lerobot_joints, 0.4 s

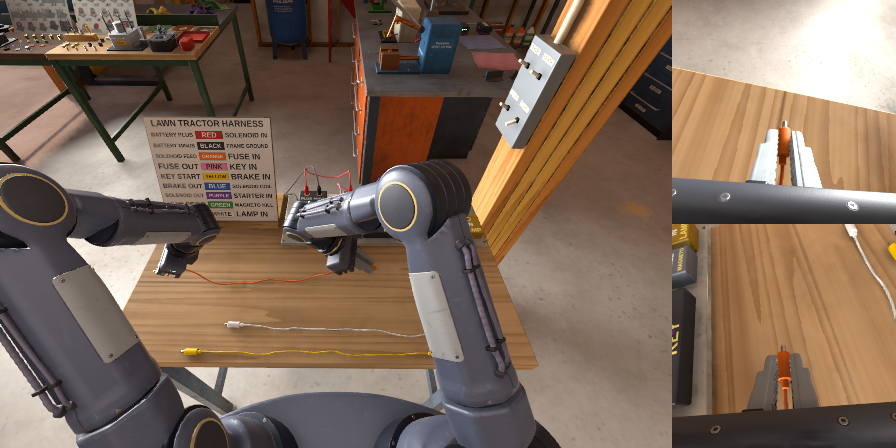R joints -32 62 0 83 -49 85 -19, 463 -81 62, -1 -69 -73, -98 14 -11, 11. L joints 16 37 7 104 -82 65 -37, 454 436 63, 0 67 -74, 99 9 8, 11. Torso joints 541. Base. Head 0 49. Camera 51 2 692, 66 0 -75, 0 -100 0
{"right_j1.pos": -32.0, "right_j2.pos": 62.2, "right_j3.pos": 0.3, "right_j4.pos": 83.2, "right_j5.pos": -49.1, "right_j6.pos": 84.7, "right_j7.pos": -18.7, "right_grip.pos": 10, "left_j1.pos": 16.4, "left_j2.pos": 37.2, "left_j3.pos": 6.5, "left_j4.pos": 103.9, "left_j5.pos": -82.2, "left_j6.pos": 64.9, "left_j7.pos": -37.3, "left_grip.pos": 10, "t1.pos": 540.6, "forward.pos": 0.0, "left.pos": 0.0, "turn_left.pos": 0.0, "pan.pos": 0.0, "tilt.pos": 48.7}

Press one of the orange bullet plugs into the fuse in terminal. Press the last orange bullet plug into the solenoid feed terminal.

{"right_j1.pos": -29.6, "right_j2.pos": 54.1, "right_j3.pos": 0.9, "right_j4.pos": 80.3, "right_j5.pos": -46.0, "right_j6.pos": 82.3, "right_j7.pos": -13.3, "right_grip.pos": 0, "left_j1.pos": 14.3, "left_j2.pos": 31.0, "left_j3.pos": 13.7, "left_j4.pos": 99.7, "left_j5.pos": -65.7, "left_j6.pos": 66.9, "left_j7.pos": -39.9, "left_grip.pos": 0, "t1.pos": 540.7, "forward.pos": -0.1, "left.pos": 0.0, "turn_left.pos": 0.0, "pan.pos": -0.1, "tilt.pos": 48.8}
